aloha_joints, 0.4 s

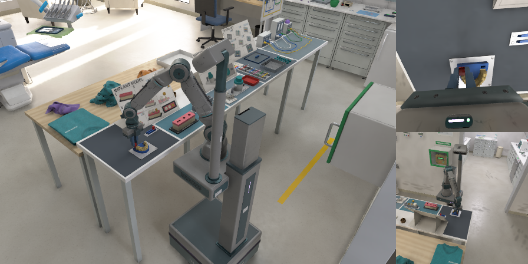R joints -31 25 12 113 -7 42 42, 403 300 54, 0 0 -100, 9 -100 0, 14. Torso joints 502. Base. Camera -816 1036 1179, 56 -57 -60, -70 -71 3
[-0.549, 0.438, 0.206, 1.977, -0.127, 0.738, 0.739, 0.12, 0.502, 0.000, 0.000, 0.000]

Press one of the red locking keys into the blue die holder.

[-0.553, 0.447, 0.204, 1.987, -0.130, 0.719, 0.744, 0.00, 0.502, 0.000, 0.000, 0.000]
